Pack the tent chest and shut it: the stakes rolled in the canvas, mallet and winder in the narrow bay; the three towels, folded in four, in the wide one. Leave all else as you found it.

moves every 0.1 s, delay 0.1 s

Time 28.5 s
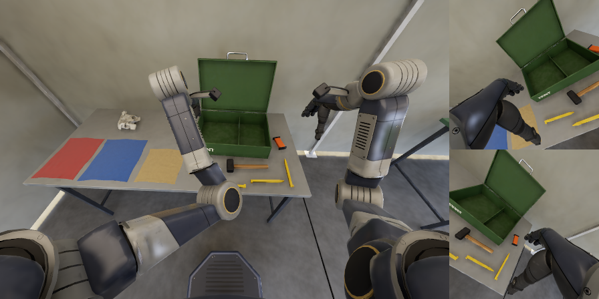C550 R574587348500600499500501600096t515488623i521606624m504606625r487607622l472604602e588602289 L471595359500600500500500400096t515512623i521394624m504394625r487393622l472396602e493596285 E500550

B507541499
B506535500
B505528500
B504521500
B502514500
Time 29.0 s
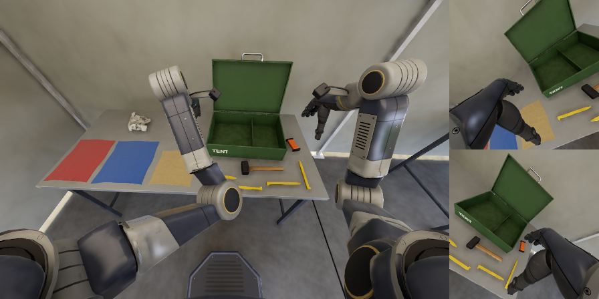C550 R574587348500600499500501600096t515488623i521606624m504606625r487607622l472604602e591602289 L471595359500600500500500400096t515512623i521394624m504394625r487393622l472396602e496596284 E500550

B501507500
hold
hold
hold
hold
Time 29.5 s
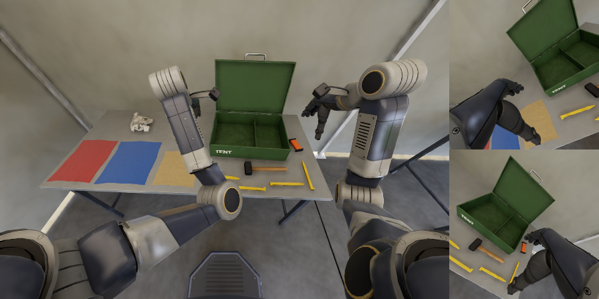C550 R574587348500600499500501600096t515488623i521606624m504606625r487607622l472604602e590602289 L471595359500600500500500400096t515512623i521394624m504394625r487393622l472396602e495596284 E500550

hold
hold
E490497
E468492
E437483
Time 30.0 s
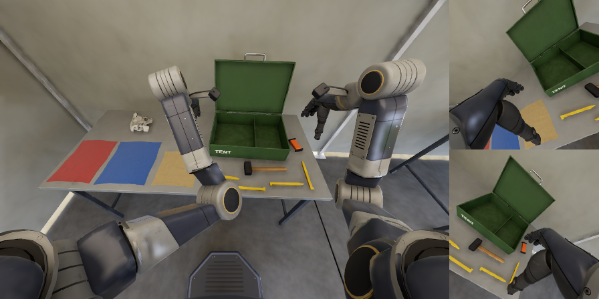C550 R573587348500600499499501600096t515488623i521606624m504606625r487607622l472604602e590602289 L470595359500600500501500400096t515512623i521394624m504394625r487393622l472396602e495596284 E500550

E405475
E377467
E358462
E349460
E350460
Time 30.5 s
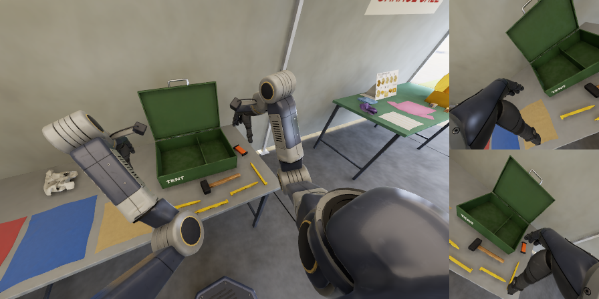C542 R505590368500600499450501587096t515488623i521606624m504606625r487607622l472604602e548605324 L410598326500600500550500413096t515512623i521394624m504394625r487393622l472396602e468599274 E470542

E362463
E384469
E415477
E450487
hold
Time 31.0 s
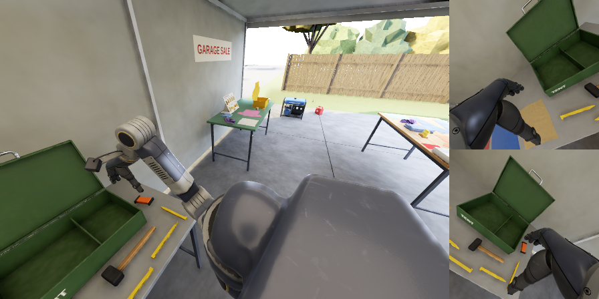C532 R412594336500600499406501534096t515488623i521606624m504606625r487607622l472604602e473610332 L367602244500600500594500466096t515512623i521394624m504394625r487393622l472396602e445603241 E430531

hold
hold
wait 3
E501500
E512501
E534504
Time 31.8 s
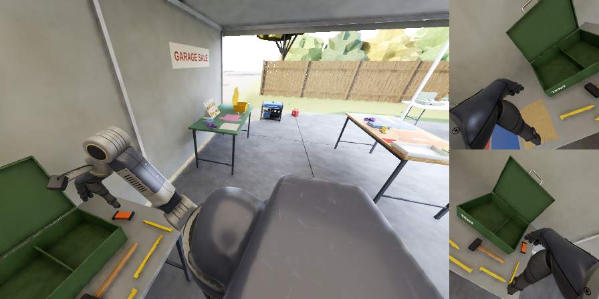C530 R404595329500600499403501526096t515488623i521606624m504606625r487607622l472604602e465610329 L366603233500600500597500474096t515512623i521394624m504394625r487393622l472396602e444604237 E425530

E562507
E591510
E618513
E640516
E656518
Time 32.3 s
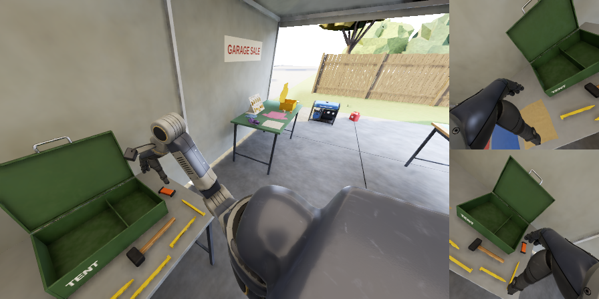C533 R445594356500600499418501558096t515488623i521606624m504606625r487607622l472604602e503609335 L377602278500600500582500442096t515512623i521394624m504394625r487393622l472396602e451603255 E445532

E665519
E667519
E662519
E650517
E632515
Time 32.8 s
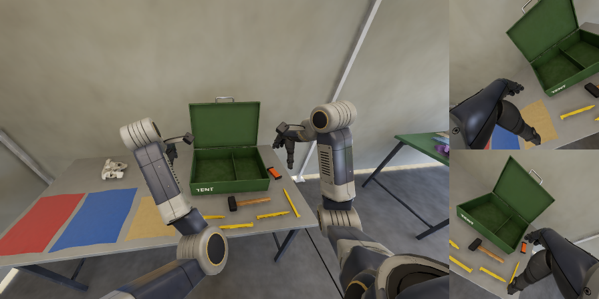C538 R564591351500600499492501600096t515488623i521606624m504606625r487607622l472604602e585607293 L461599354500600500508500400096t515512623i521394624m504394625r487393622l472396602e491600282 E496538

E609512
E580509
E549506
hold
hold
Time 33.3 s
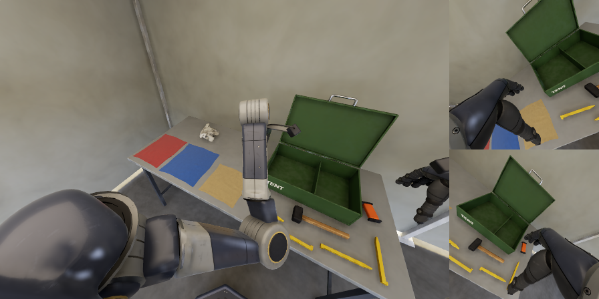C542 R622590295499600500548501588096t515488623i521606624m504606625r487607622l472604602e608605236 L538598355500600500452500412096t515512623i521394624m504394625r487393622l472396602e523599278 E529542

hold
hold
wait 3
E486507
E458521
E427537
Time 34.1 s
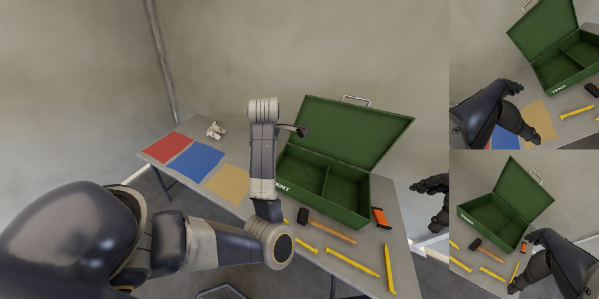C543 R621589297499600500547501588096t515488623i521606624m504606625r487607622l472604602e608605237 L536598355500600500453500412096t515512623i521394624m504394625r487393622l472396602e522598278 E528543

E405547
E403548
E422539
hold
hold
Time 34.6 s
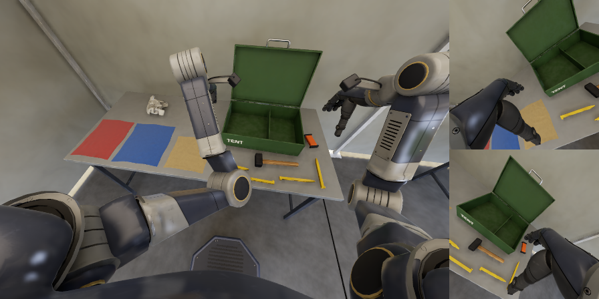C556 R579585346500600499504501600096t515488623i521606624m504606625r487607622l472604602e593600286 L477593361500600500496500400096t515512623i521394624m504394625r487393622l472396602e498594286 E502556

hold
hold
hold
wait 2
B502500500
B508503499
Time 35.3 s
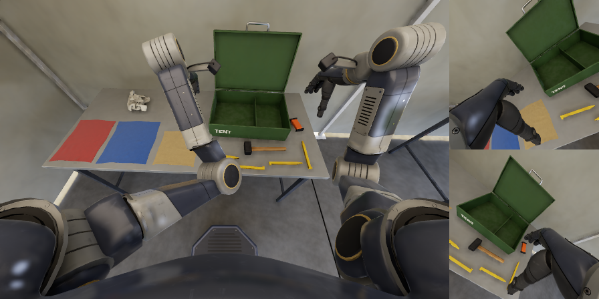C557 R573584350500600500499500600096t515488623i521606624m504606625r487607622l472604602e590600291 L471592361500600500501500400096t515512623i521394624m504394625r487393622l472396602e495593286 E500557

B518506497
B528509496
B536512495
B543515494
B547516493
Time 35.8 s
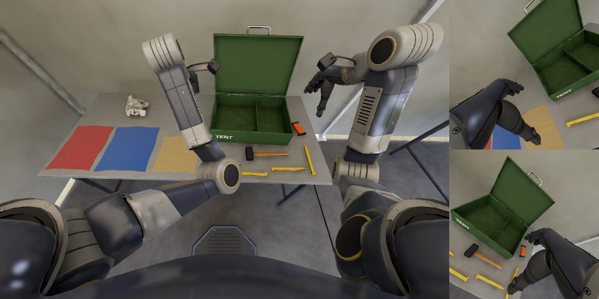C557 R573584350500600500499500600096t515488623i521606624m504606625r487607622l472604602e590600290 L470592361500600500501500400096t515512623i521394624m504394625r487393622l472396602e495593285 E500557

B548516493
B547516493
B544514494
B538512495
B530510496
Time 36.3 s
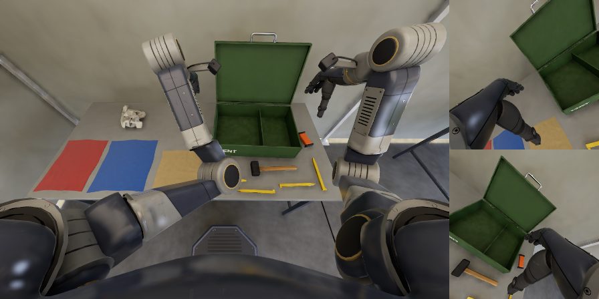C558 R574584349500600499499501600096t515488623i521606624m504606625r487607622l472604602e591600290 L471592360500600500500500400096t515512623i521394624m504394625r487393622l472396602e496593285 E500557

B520507497
B510503498
hold
hold
hold
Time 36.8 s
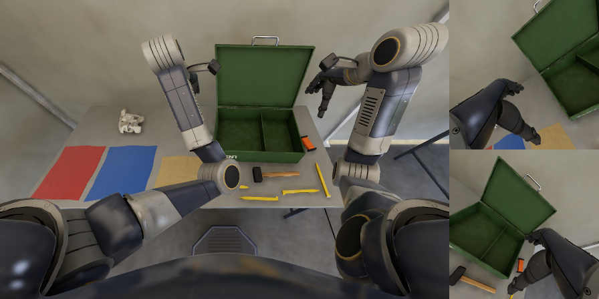C557 R574584349500600500499500600096t515488623i521606624m504606625r487607622l472604602e590600290 L471592360500600500500500400096t515512623i521394624m504394625r487393622l472396602e495593286 E500557

hold
hold
hold
hold
hold
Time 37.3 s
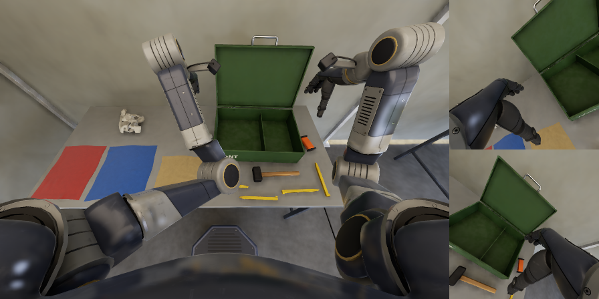C557 R573584350500600499499501600096t515488623i521606624m504606625r487607622l472604602e590600290 L471592361500600500501500400096t515512623i521394624m504394625r487393622l472396602e495593286 E500557

L499499497
R499502498 L499502499
R498509500e499509501 L498509500e499508501
R498516500e500517501 L498517499e500517501
R498522499e500522500 L499523499e499523500
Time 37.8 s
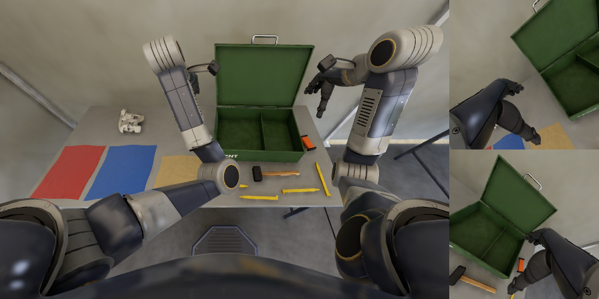C557 R573585350500600499499501600096t515488623i521606624m504606625r487607622l472604602e590600291 L471593361500600500501500400096t515512623i521394624m504394625r487393622l472396602e495594286 E500557

R499525499e499524498 L499525499e499524499
R499524498e499524498 L499523498e499523499
R499519498e500520500 L499520498e500520501
R499518499e500519501 L499519499e500519501
R499519499e500519501 L499519499e500519501
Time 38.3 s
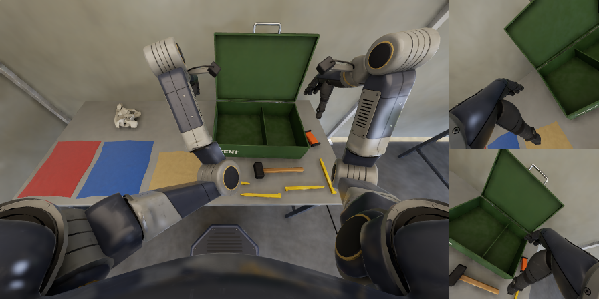C557 R573586350500600500499500600096t515488623i521606624m504606625r487607622l472604602e590601290 L471594361500600500500500400096t515512623i521394624m504394625r487393622l472396602e495594286 E500557

R499520499e499520501 L499519499e499520501
R499518499e500519501 L499518499e499519502
R498513498e501515504 L498514499e500516503
R499505498e501507504 Le501508503
R499500499 L499500498
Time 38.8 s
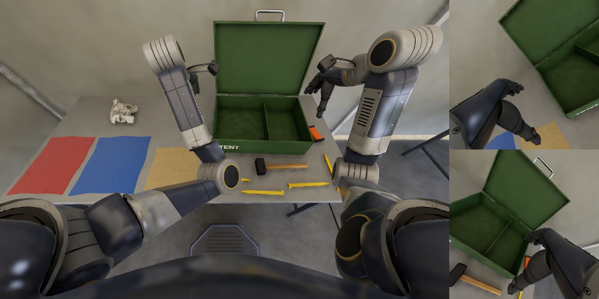C557 R573584350500600499499501600096t515488623i521606624m504606625r487607622l472604602e590599291 L471592361500600500500500400096t515512623i521394624m504394625r487393622l472396602e495593286 E500557

hold
L499501498
hold
R499500499r500499500l500499500 L499501499r500502500l500501501
R501506495t500505501i500498501m500499500e505504492 L502506495t500495501i500502501m500501500
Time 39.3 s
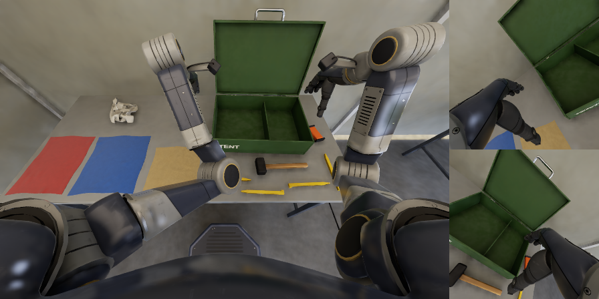C557 R573584350500600499499501600096t515488623i521606624m504606625r487606622l472604602e590600291 L471592361500600500501500400096t515512623i521394624m504394625r487394622l472396602e495593286 E500557

R504514491t500502501m500498500r500498500l500499501e510509483 L505512491t500498501m500502500r500502500
R507520487t500508502i500495501m500496500r500497500l500499501e514512475 L509517487500501500500t500492502i500505501m500504500r500502500l500501501
R509523485500499500500t500503501r500497500e515514470 L511521484t500497501r500503500
R510527483t500503501i500498501m500499500r500496500l500497502e507519468 L512525482t500496501i500502501m500501500r500504500l500503502
R510531482500499500500t500509501i500496501m500498500r500494500l500495503e497525467 L513528480500501500500t500491501i500504501m500502500r500506500l500504502
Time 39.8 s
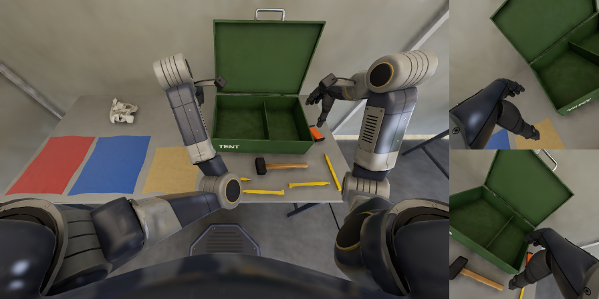C557 R578596344500600499499501600092t515494625i521601625m504603625r488602622l472602604e596607277 L476602354500600500500500400092t515505625i521399625m504397625r488398622l472399604e496602276 E500557

R511534481t500503500i500496500m500495500l500497502 L514531479t500497499i500504500m500505500l500504502
R513536480t500501499r500495500l500497502 L515533478500501500500r500505500
R514537479500499500500t500499499i500498499m500495500r500495500l500497502 L516534476500502499500t500500499i500502499m500505500r500505500
R514538478t500501499i500497499m500495500r500495500l500496502 L517534475t500496500i500503500m500505500r500505500l500502501
R514539478500499499500t500503500i500496500m500495500r500495500 L517535476500501500500t500494500i500504500m500505500r500505500
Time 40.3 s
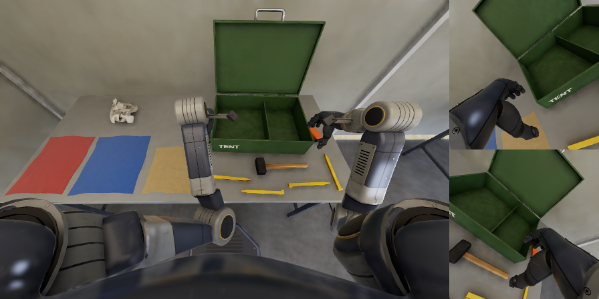C557 R585616333499600500497500600081t515499625i521595625m504596625r488594622l472595607e586622257 L485621342500600500497500400080t515500624i521405625m504404625r488406622l472403606e489617257 E500557

R514540478t500504500i500495500m500495500r500495500l501495502 L518536476i500505500m500505500r500505500l500505502e475522464
R515540478500499500500t500505500i500494500m500495500r500495500 L517536475500502500500t500496500m500505500r500505500e472520467
R515539478t500507500i500495500m500495500r500495500l500495501 L517535475t500495500i500507500m500505500r500505500l501506502e467518471
R514537479t500504500i500495500m500495500r500495500l500495501 L516534477i500504500m500505500r500505500l501508501
R513536480500499499500t500506500i500494500m500495500r500495500l500495500 L516532478500501499500t500496500i500504500m500505500r500505500l500508501
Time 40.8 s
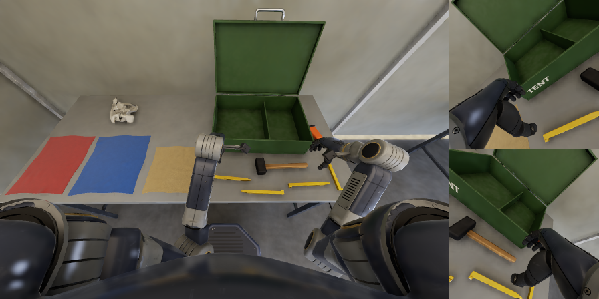C557 R594638322499600500496500600066t515506625i521587625m504588625r488586622l472588609e566631243 L495640330500600500495500400065t515492624i521413626m504412625r488414622l473411609e472628240 E500557

R512534481t500504500m500495500r500495500l500495500 L515530479500502499500t500496500i500504500m500505500r500505500l500506500e461511491
R511531482i500495500m500495500r500495500l500496500 L514528481t500496500i500504500m500505500r500505500l500505500e461509499
R510527484t500504500i500495500m500495500r500496500l500496500 L512525483499501500500t500496500i500505500m500505500r500504500l500503500e466506503
R509524486t500504500i500495500m500495500r500496500l500496500 L510522485t500496500i500505500m500505500r500504500l500503500e473503503
R507519488500499500500t500504500m500495500 L509518487t499496500i500505500m500505500e481502502
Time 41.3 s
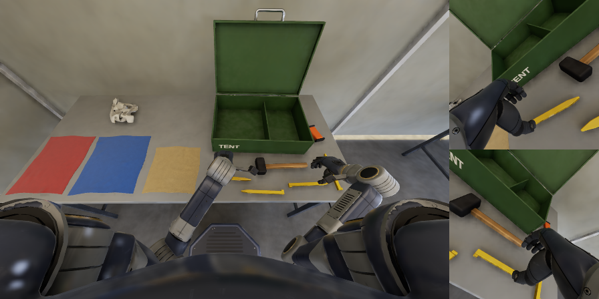C557 R600653314500600500495500600054t515511625i521580625m504581625r488580622l473581609e555633240 L502654321500600500493500400054t516487624i521418626m504419625r488420622l473419609e456632238 E500557

R506515490t500504500 L507514489500501500500t500497500i500502500m500501500
R503508494t500504500i500498500m500499500 L503508493t501485498i500508499m500504499
R500502498t500514498i500492499m500497499 L501502497t500497500i500502500m500501500
Rt500502500i500499500m500499500 Lt500488498i500507499m500505499
Ri500502500 Lt499506501i500497501m500500501
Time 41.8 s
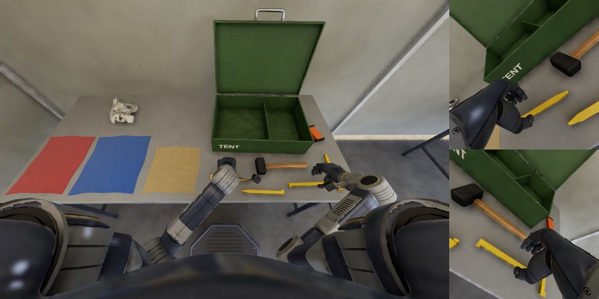C557 R602659311500600500494500600037t515523624i521572625m504576625r488578622l473579609e551633240 L505659317500600500492500400038t516477624i521426625m504424625r488422622l473420609e449633239 E500557

Rt500494501 Li500497500
hold
L499499499t500504500i500499500m500499500
R499498498
hold
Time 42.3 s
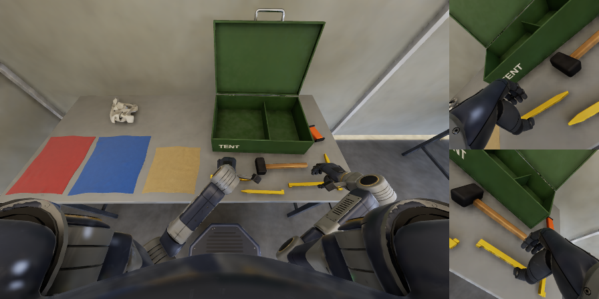C557 R602659311500600500494500600045t515517625i521577625m504577625r488578622l473579609e551633240 L505659318500600500492500400045t515483624i521423625m504423626r488422622l473420609e450633239 E500557

hold
L499499499
hold
L499502499t500497500i500502500m500501500r500502500l500502500
L499508499t501492499i500504499m500502499
L499514499t500498500i500501500m500501500r500504500l500504500
L498518499t501489498i500506499m500504499
